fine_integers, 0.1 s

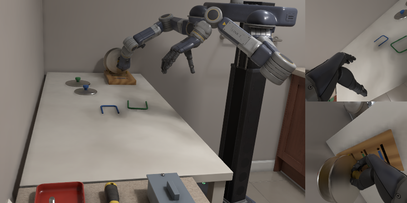R 330 -637 105, 5 -98 -18, -21 16 -96, 18, tips 15 25 124, 24 55 125, 7 61 125, -10 43 56, -22 41 51. L 455 182 237, 0 1 -100, -95 30 0, 96, tips 15 12 123, 21 -106 124, 4 -106 125, -13 -107 122, -28 -104 102. Base. Camera 1179 1227 487, -49 -82 -29, -87 49 7
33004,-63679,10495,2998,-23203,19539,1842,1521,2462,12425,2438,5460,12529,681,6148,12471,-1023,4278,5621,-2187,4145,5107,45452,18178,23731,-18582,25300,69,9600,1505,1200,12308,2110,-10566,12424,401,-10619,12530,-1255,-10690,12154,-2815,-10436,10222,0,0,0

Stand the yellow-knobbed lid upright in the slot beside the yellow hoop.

33029,-63684,10007,3002,-23191,19553,389,1805,4362,11925,2155,4636,12202,603,5050,11971,-1057,4231,5574,-2149,4141,5106,45473,18185,23719,-18582,25300,66,9600,1501,1197,12309,2112,-10565,12424,401,-10619,12530,-1257,-10691,12154,-2816,-10436,10223,-5,-6,-3
